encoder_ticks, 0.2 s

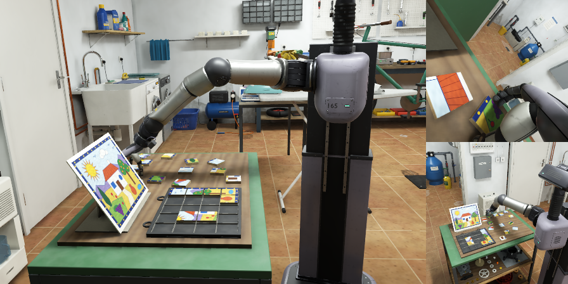R joints 105 42 -51 69 -80 24 115, 315 -688 826, 0 0 -100, 40 -92 0, 63, tips 13 1 105, 20 77 106, 6 77 106, -8 34 55. Torso joints 770. Base. Camera 1337 -6 1266, -91 -32 -27, -33 94 -4
3242,2530,1471,2833,1135,2319,3354,63,13,1,105,20,77,106,6,77,106,-8,34,55,770,0,0,2048

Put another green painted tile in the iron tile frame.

3243,2530,1472,2834,1137,2319,3352,48,13,12,105,19,66,106,5,66,106,-8,34,55,770,0,0,2048
